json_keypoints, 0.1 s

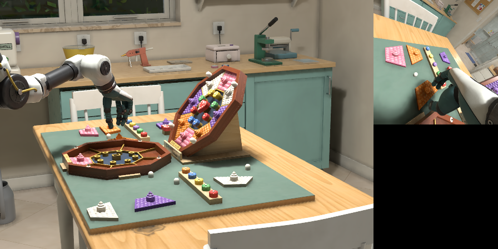R 559 -236 867, -1 0 -100, 100 2 -1, 35, tips 15 22 125, 24 72 126, 7 72 125, -10 41 66, -21 39 59. Base. Camera -989 -1455 1331, 83 51 -24, 52 -85 -2
{"arm": {"points": [560.2, -235.4, 986.9, 531.5, -236.4, 867.3, 586.2, -235.3, 866.6], "thumb": [15.3, 22.1, 124.5], "index": [24.2, 72.1, 125.8], "middle": [6.8, 71.8, 125.3], "ring": [-9.6, 40.7, 66.3], "little": [-21.1, 39.2, 59.2]}, "base": [0.0, 0.0, 0.000]}

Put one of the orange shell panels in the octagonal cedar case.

{"arm": {"points": [579.3, -231.0, 964.8, 551.9, -231.6, 844.8, 606.9, -231.0, 844.9], "thumb": [15.4, 22.3, 124.5], "middle": [7.0, 71.7, 125.2], "little": [-20.8, 39.2, 59.3]}, "base": [0.1, 0.0, 0.000]}
